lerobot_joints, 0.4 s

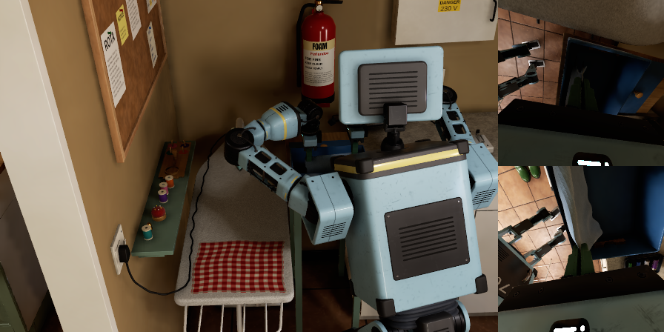R joints 135 18 -89 101 113 -93 9, 419 -19 1056, -7 2 -100, 96 -26 -7, 3. L joints 138 39 -93 113 -78 89 -31, 463 145 1054, 13 -3 -99, 96 -26 14, 4. Torso joints 403. Base. Camera -1171 740 2095, 83 -18 -52, -25 -97 -6
{"right_j1.pos": 135.4, "right_j2.pos": 17.7, "right_j3.pos": -88.9, "right_j4.pos": 101.0, "right_j5.pos": 112.7, "right_j6.pos": -92.5, "right_j7.pos": 9.1, "right_grip.pos": 3, "left_j1.pos": 138.2, "left_j2.pos": 38.9, "left_j3.pos": -92.9, "left_j4.pos": 112.7, "left_j5.pos": -77.7, "left_j6.pos": 89.3, "left_j7.pos": -31.4, "left_grip.pos": 3, "t1.pos": 402.5, "forward.pos": 0.0, "left.pos": 0.0, "turn_left.pos": 0.0}

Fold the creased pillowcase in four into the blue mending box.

{"right_j1.pos": 132.1, "right_j2.pos": 18.2, "right_j3.pos": -92.1, "right_j4.pos": 104.5, "right_j5.pos": 106.5, "right_j6.pos": -88.5, "right_j7.pos": 10.8, "right_grip.pos": 4, "left_j1.pos": 135.0, "left_j2.pos": 39.1, "left_j3.pos": -96.9, "left_j4.pos": 114.6, "left_j5.pos": -82.8, "left_j6.pos": 84.3, "left_j7.pos": -30.5, "left_grip.pos": 0, "t1.pos": 401.0, "forward.pos": 0.2, "left.pos": 0.2, "turn_left.pos": 0.0}
